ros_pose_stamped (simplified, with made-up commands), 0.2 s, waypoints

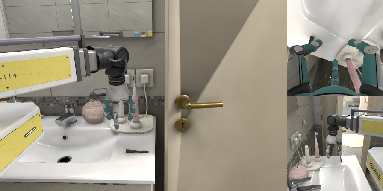R 325 398 97, -3 7 -100, -1 100 7, 76, tips 0 -46 147, 40 23 147, -40 23 147. Camera 475 -364 432, -6 95 -30, 100 6 -3
pose: {position: {x: 0.3254, y: 0.3984, z: 0.0966}, orientation: {x: 0.007, y: -0.999, z: -0.036, w: 0.015}}
gripper: {position: 0.0762}
thumb: {thumb_x: 0.0000, thumb_y: -0.0458, thumb_z: 0.1467}
index: {index_x: 0.0402, index_y: 0.0233, index_z: 0.1465}
middle: {middle_x: -0.0398, middle_y: 0.0230, middle_z: 0.1469}

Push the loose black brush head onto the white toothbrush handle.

pose: {position: {x: 0.3295, y: 0.3925, z: 0.0947}, orientation: {x: 0.016, y: -1.000, z: -0.018, w: 0.002}}
gripper: {position: 0.0775}
thumb: {thumb_x: 0.0000, thumb_y: -0.0478, thumb_z: 0.1472}
index: {index_x: 0.0417, index_y: 0.0243, index_z: 0.1470}
middle: {middle_x: -0.0415, middle_y: 0.0241, middle_z: 0.1474}
